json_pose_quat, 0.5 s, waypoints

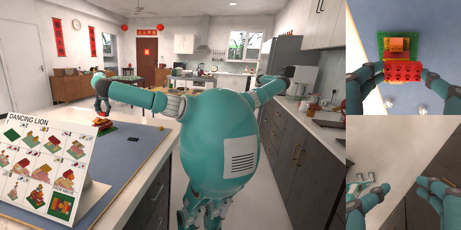R 362 -661 121, -1 -1 -100, -4 -100 1, 45, tips 0 -32 146, 12 30 146, -12 31 147. L 462 542 138, -1 -1 -100, -79 -61 1, 57, tips 0 37 145, 12 -38 146, -12 -38 146. Base. Camera -742 542 502, 88 -36 -31, -36 -93 4
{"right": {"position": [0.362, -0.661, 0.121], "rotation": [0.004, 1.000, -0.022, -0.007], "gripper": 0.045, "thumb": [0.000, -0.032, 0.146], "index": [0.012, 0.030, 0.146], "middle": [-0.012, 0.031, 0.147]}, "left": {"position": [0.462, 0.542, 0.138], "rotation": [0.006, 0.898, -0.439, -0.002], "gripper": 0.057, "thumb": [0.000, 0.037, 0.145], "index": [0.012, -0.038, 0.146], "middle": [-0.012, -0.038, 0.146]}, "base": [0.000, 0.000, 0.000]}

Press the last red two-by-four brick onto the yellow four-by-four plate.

{"right": {"position": [0.362, -0.661, 0.120], "thumb": [0.000, -0.031, 0.146]}, "left": {"position": [0.469, 0.558, 0.141], "rotation": [0.000, 0.906, -0.423, -0.003], "gripper": 0.042, "thumb": [0.000, 0.005, 0.135], "index": [0.012, -0.011, 0.140], "middle": [-0.012, -0.011, 0.140]}}
